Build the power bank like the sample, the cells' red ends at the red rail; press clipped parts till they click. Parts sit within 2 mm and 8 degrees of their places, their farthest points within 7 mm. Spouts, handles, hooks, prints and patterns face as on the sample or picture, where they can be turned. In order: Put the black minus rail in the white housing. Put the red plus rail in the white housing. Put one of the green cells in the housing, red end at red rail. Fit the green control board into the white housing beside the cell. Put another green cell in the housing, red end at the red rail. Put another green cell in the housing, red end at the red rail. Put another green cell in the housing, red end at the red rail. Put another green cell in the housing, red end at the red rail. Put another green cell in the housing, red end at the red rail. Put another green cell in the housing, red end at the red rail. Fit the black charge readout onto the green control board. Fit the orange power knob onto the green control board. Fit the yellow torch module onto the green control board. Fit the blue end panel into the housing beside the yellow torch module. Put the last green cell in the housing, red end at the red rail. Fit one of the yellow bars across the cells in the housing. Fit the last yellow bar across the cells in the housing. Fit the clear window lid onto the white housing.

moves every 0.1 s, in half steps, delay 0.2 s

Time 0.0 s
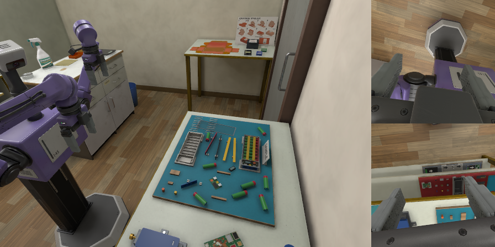C536 R405619392500600500520500598094e342586341 L395598481500600500480500402094e365588545

hold
R500496500 L500496500
R500486500e500486500 L500486500e500486500
R500472500e500472500 L500472500e500472500
R500458500e500458500 L500458500e500458500
R498448501e499452503 L498446501e494448496
R500442500e499448503 L498442501e496446496
R500442500e499448503 L500442500e496446497
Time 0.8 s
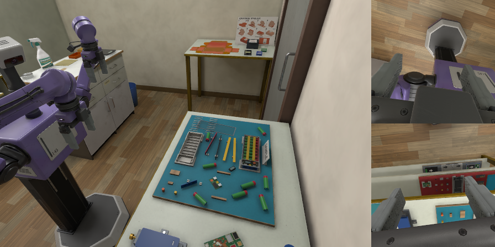C536 R405613392500600500520500598094e342580342 L396592481500600500480499402094e364581545

R500444500e499448503 L500444500e500448500
R500448500e500448500 L500448500e500448500
R500448500e498448501 L500448500e500450500
R500450500e500450500 L500450500e500450500
R500448500e498450501 L500448500e500450500
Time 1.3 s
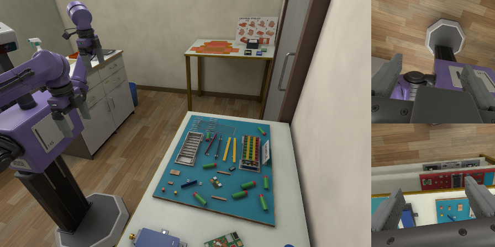C536 R405601392500600500520500598094e342569342 L395580481500600499480499402094e364571544

R500448500e500450500 L500448500e500450500
R500448500e500448500 L500448500e500450500
R500448500e500450500 L498448501e500450500
R499452498e499450498 L498450501e501450502
R499460498e500452496 L500458500e507456505
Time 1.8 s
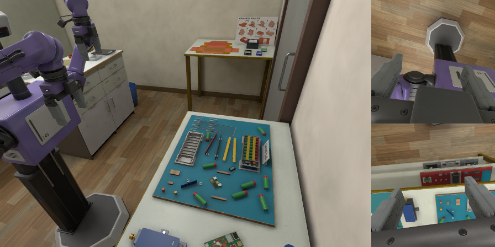C536 R405588392500600500520500598094e342555342 L396567481500600499480499402094e364556544

R500472500e502464495 L500472500e507468505
hold
hold
R500500500
hold
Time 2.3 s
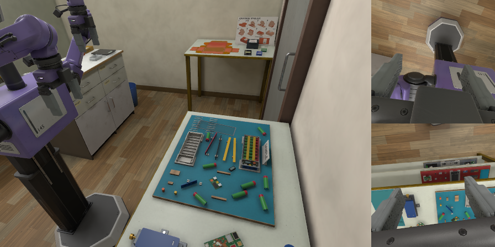C536 R405581392500600500520500598094e342548341 L395560481500600500480500402094e365550545

hold
B501500501
B507500505
B517500512
B529501520
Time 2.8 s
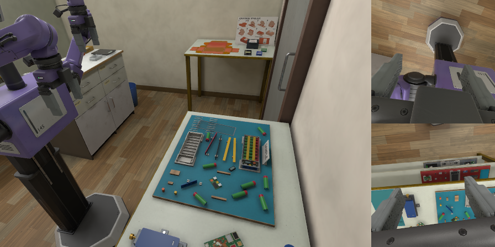C536 R405581392500600500520500598094e343548341 L395559481500600500480500402094e365550545

B540501528
B550502534
R510502502 B557502539
B563502544
B566503546
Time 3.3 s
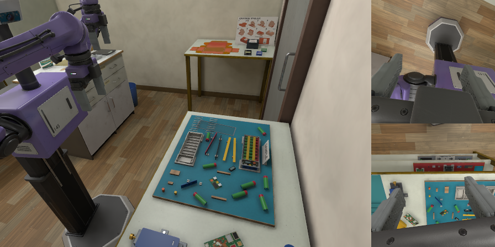C536 R433581399500600500509500600094e376548342 L413560486500600500491500400094e376550547

B568503548
B567503546
B564503543
B559502541
B552502535
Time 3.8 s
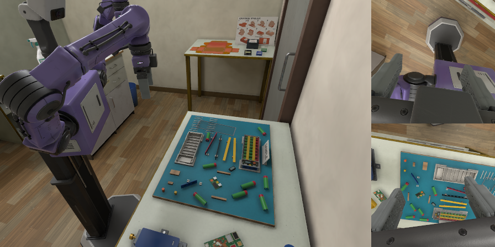C536 R470581414500600500494500600094e418548348 L438560497500600500506500400094e390550551

B543502530
B533501524
B522501514
B510501506
R494498494
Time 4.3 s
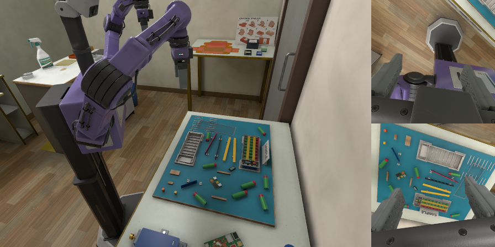C536 R497581430499600500482500598094e458548359 L456560509499600499518499402094e402550556

hold
R494498496
hold
hold
hold
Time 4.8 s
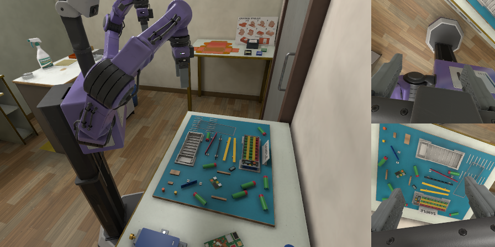C536 R496581429500600500482500598094e458548359 L454559508500600500518500402094e402550556

hold
hold
hold
hold
hold
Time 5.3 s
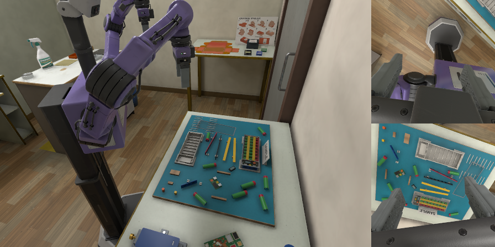C536 R497581430500600500482500598094e458548359 L455560509500600499518500402094e402550556

R516532503500522500460 B500500500
R531564506500546500460
R543594507500566500460
R549604508500572500474
R551608510500576500500
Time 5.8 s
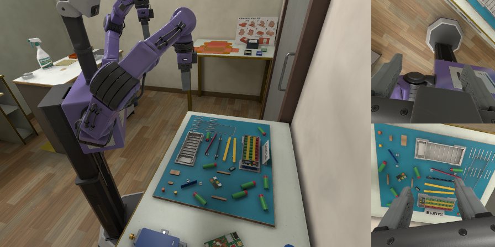C536 R501590431500600500505500600054e462551359 L455560509500600499518499402094e402550556

R551608510500578500500
R549608510502578498500
R549608510502578498500
R551608510502576498500
R553608508500578500500
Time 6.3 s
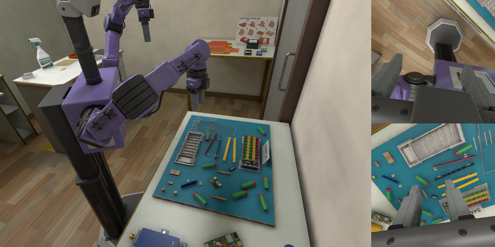C536 R512613433499600500557501582038e470558360 L455560509500600499518499402094e402550556

R551608508500578500500
R551608510500578498500
R551608510500576498500
R551608510500576498500
R549602508502574498500
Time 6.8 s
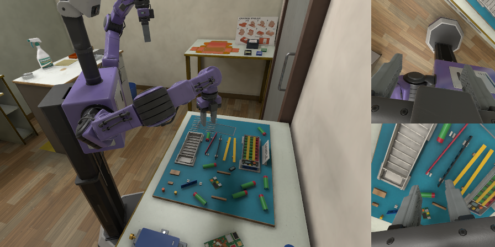C536 R524638435499600500594501533038e480568364 L455560509500600499518500402094e402550556

R547596509502570498500
R541582507500560498500
R533566506500548498500
R520540505500530498500
hold
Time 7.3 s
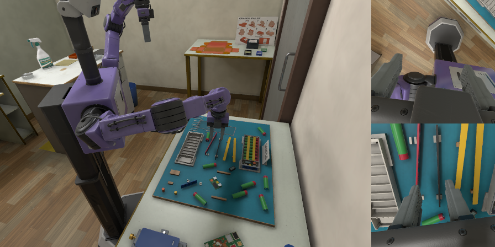C536 R535662437499600500597501476038e488581372 L455560509500600500518500402094e402550556

hold
hold
hold
R502520500500500500490
R504540500
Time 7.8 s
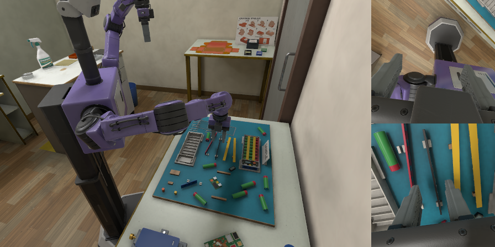C536 R536664437500600500595500470038e489583373 L455560509500600499518500402094e402550556

R504548500
R504540502
R500524502
hold
hold
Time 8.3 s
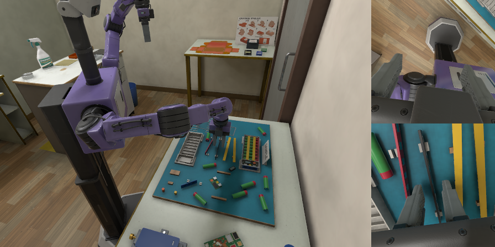C536 R537673438500600500595500470028e491587375 L455560509500600499518500402094e402550556

hold
hold
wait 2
R500500500502500500472
hold
hold
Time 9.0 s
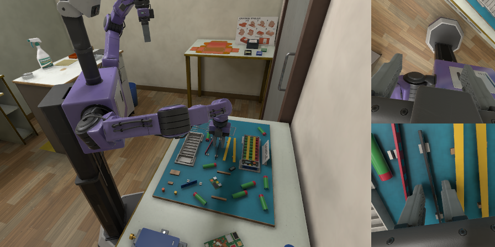C536 R536673438500600500595500470028e490587374 L455560509500600499518500402094e402550556

hold
R500486500
R498462500
R480442503
R448434508
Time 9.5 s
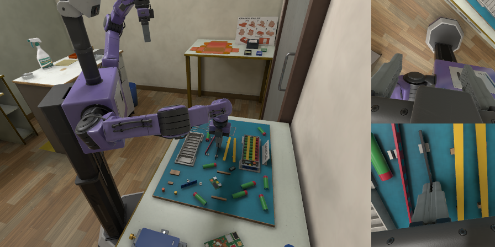C536 R537672438500600500595500470002e490586374 L455560509500600499518500402094e402550556

R415446514
R389468520
R375490521e483468481
R371500523
R379506521
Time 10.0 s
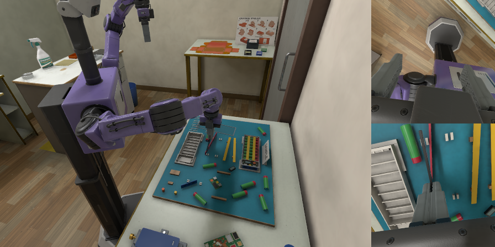C536 R520660441501600501595500470002e486577368 L455560509500600499518499402094e402550556

R393514520500498500500
R419522514
R453530509
R478528504
R494520500
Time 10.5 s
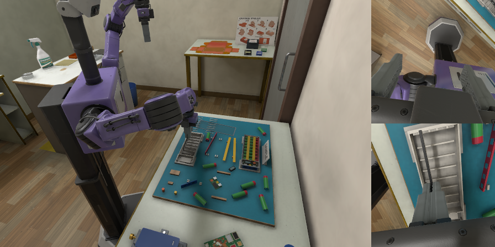C536 R497662445501600500596499471002e485575368 L455560509500600499518499402094e402550556

hold
hold
hold
hold
R500502500
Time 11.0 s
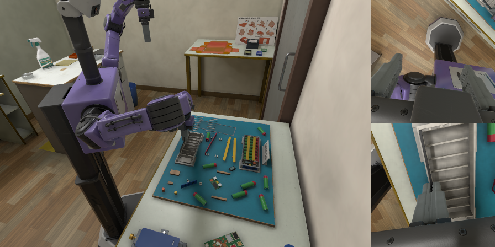C536 R495666445500600500596500471002e486576369 L455560509500600499518500402094e402550556

R500508500
R498512500
R498512500
R498512500
R498512500
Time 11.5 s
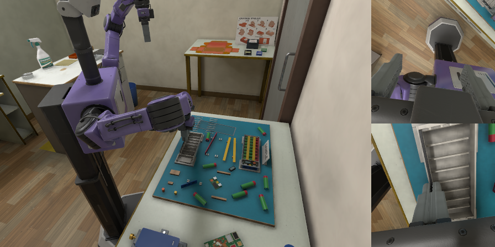C536 R495668445501600500596500471002e486577369 L455560509500600499518500402094e402550556

R498512500500502500500
R498510500
R498508500
hold
hold
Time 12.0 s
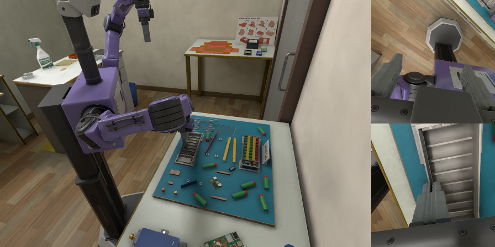C536 R494670445501600500595500470002e487578370 L455560509500600499518500402094e402550556

R500500500500500502500
hold
hold
R500498500500500500536
hold
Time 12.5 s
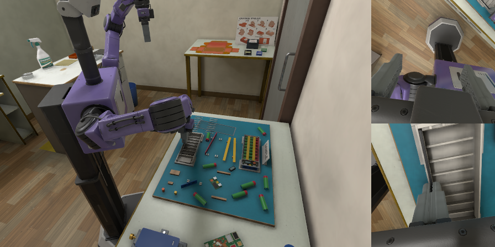C536 R494671445500600500596500470002e487578370 L455560509500600499518500402094e402550556

hold
hold
R500498500
R502480500
R510462499500502500500
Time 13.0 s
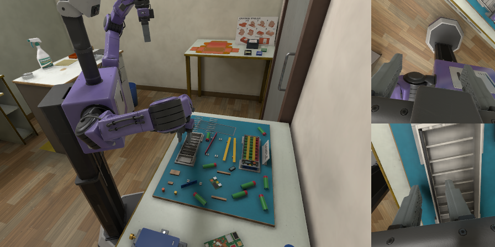C536 R494670445500600500596500470038e487578370 L455560509500600499518499402094e402550556

R540458499500506500500
R570468499500512500500
R596484499500514500500
R604496498500516500500
R602502497500516500500
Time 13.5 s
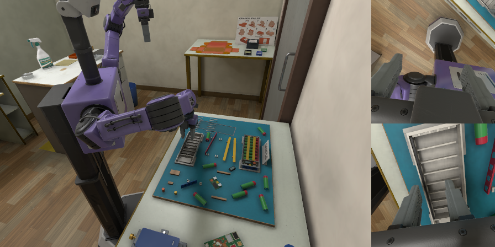C536 R501664445500600500594500467038e486576369 L455560509500600499518499402094e402550556

R594504497500514498500
R578504498500512498500
R560504500500510498500
R536502499
R516500499
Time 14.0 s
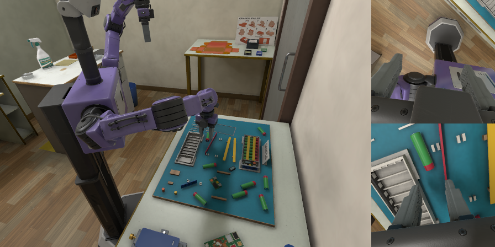C536 R524664445500600500590500456038e489580375 L455560509500600500518500402094e402550556

hold
hold
hold
R500522500500500500472
R502542502500498500500
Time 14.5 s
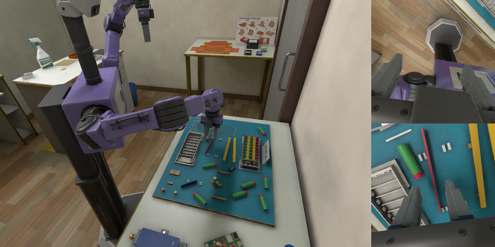C536 R528664445500600500589500454038e489581375 L455560509500600499518500402094e402550556

R502552502
R502542502500498500500
R500526502
hold
hold
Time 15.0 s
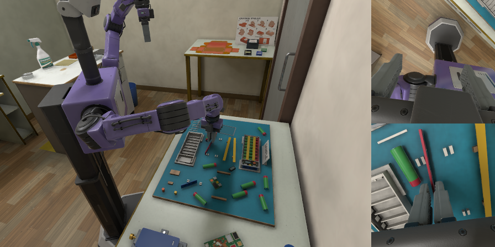C536 R528672445500600500589500455010e490585377 L455560509500600499518500402094e402550556

hold
hold
R500500498500500500490
hold
hold
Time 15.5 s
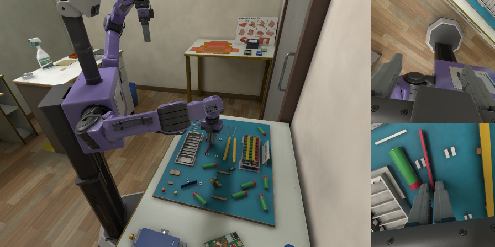C536 R528673445500600500589500455002e491586377 L455560509500600499518500402094e402550556

hold
R500496500
R500480500
R498460500
R484442497500496500500
R465436493500490500500
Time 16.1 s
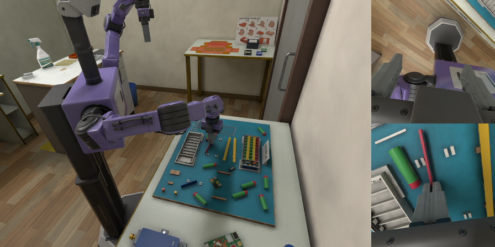C536 R528671445500600500589500455002e490584376 L455560509500600499518500402094e402550556

R441450484500484500500
R424476479500480502500
R424502478498480502500
R439520482498484502500
R463528489498490500500
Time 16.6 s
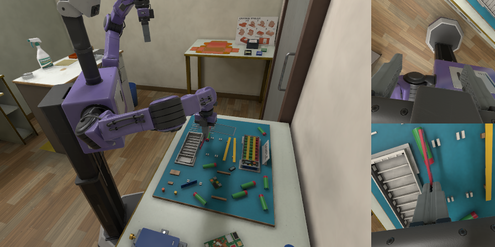C536 R517661442500600500593500465002e486577368 L455560509500600499518499402094e402550557

R482530497
R496520500
hold
hold
hold
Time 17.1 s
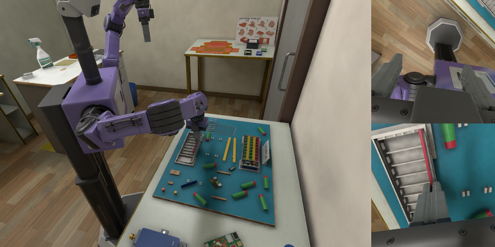C536 R510666440500600499595500470002e486578367 L455560509500600499518499402094e402550556

hold
R500504500
R500508500502500502500
R500512498
R500512498
R500512498
R502512500
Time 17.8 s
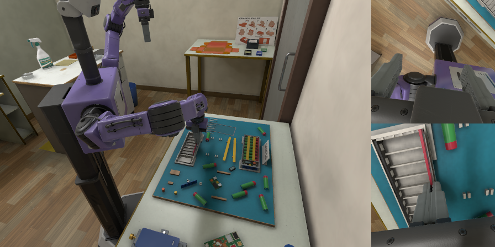C536 R510668440499600500595501470002e486580367 L455560509500600499518499402094e402550556

R502512500
R502512500
hold
hold
hold
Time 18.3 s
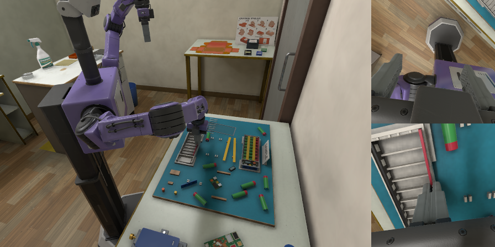C536 R511670440499600500595501470002e487581367 L455560509500600499518499402094e402550556

R500500500500500498540
R500500500500500498540
R500500500500500500540
R500500500500500500532
hold
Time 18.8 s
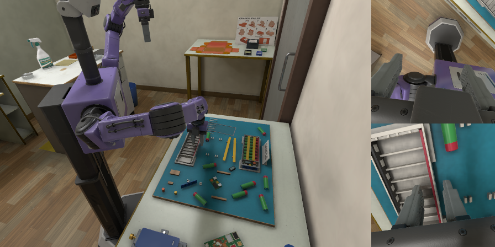C536 R511671440500600500595500470043e487581367 L455560509500600499518500402094e402550556

hold
R500496498
R502476494500498500500
R505458484500492500500
R515456457500482500500
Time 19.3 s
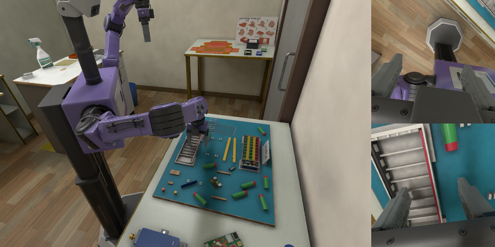C536 R511669440500600500596500471075e487580367 L455560509500600499518499402094e402550556

R523470426500470500500
R529486406498462500500
R533496399498458500500
R533504401498460500500
R529506408500462500500
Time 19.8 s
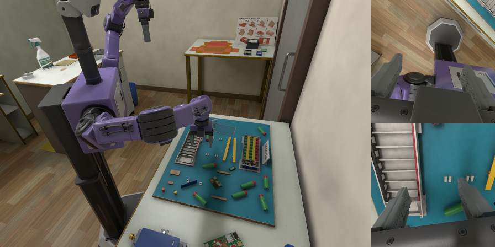C536 R515663426500600500600500490075e482578357 L455560509500600499518499402094e402550557

R524504424498468500500
R520502440498476500500
R513500465498486500500
hold
hold
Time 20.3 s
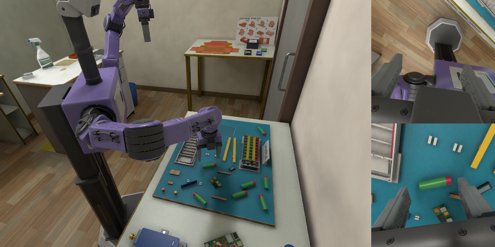C536 R521664408500600500599500516075e475579345 L455560508500600499518499402094e402550557

hold
R498500500500500500500
hold
R500504500
R502522500
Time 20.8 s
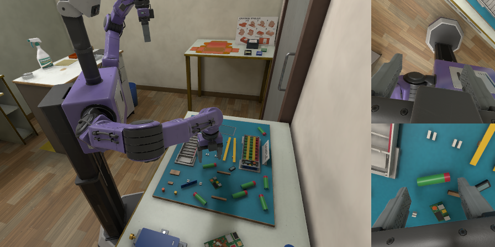C536 R521664407500600500598500518075e474579344 L455560509500600499518499402094e402550556

R502540500
R502548500
R502542500
R500526498
hold
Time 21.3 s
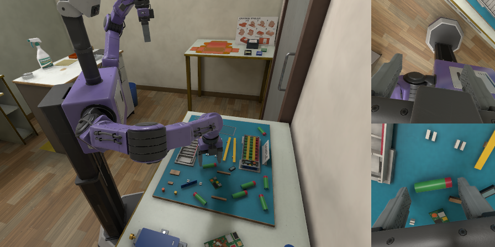C536 R522671407500600500598500517075e476582345 L455560509500600499518500402094e402550556

hold
hold
hold
R500500500500500500478
hold
hold
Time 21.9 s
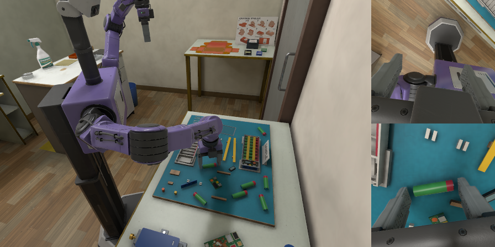C536 R522673407500600500598500518075e477583345 L455560509500600499518500402094e402550556

R500498500
R500496500
R500476502
R496454504500502500500
R479438516500512500500
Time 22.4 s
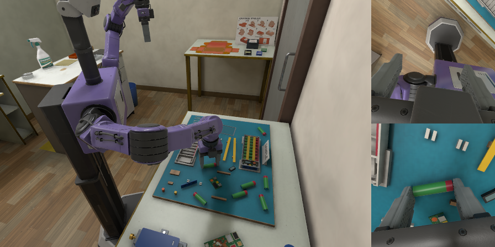C536 R522672407500600500598500517062e476582345 L455560509500600499518500402094e402550556

R456438529500524500500
R437454543500534500500
R428476551500538500500
R424494554500540502500
R428504553500540502500
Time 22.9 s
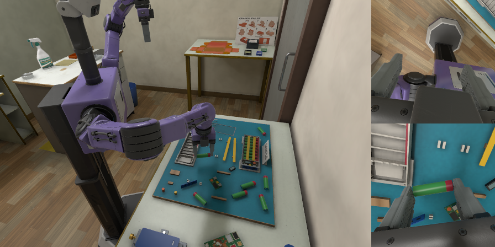C536 R512660414501600500600499498062e473577344 L455560509500600499518500402094e402550556

R433512549500536502500
R443518540502532500500
R462524527502520500500
R481528513502510500500
R494522504
